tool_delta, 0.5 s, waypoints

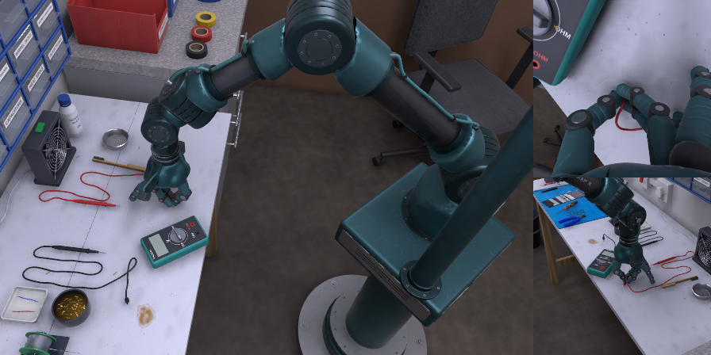R -148 884 637, 0 100 -3, -94 2 35, 0, tips 0 -8 145, 35 85 142, 12 0 147, -12 4 147, -35 81 144. Camera 1654, 7 77 63, 100 -9 0

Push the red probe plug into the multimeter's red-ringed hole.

R501500480t500512494i500497502m500491496r500489495l500497501
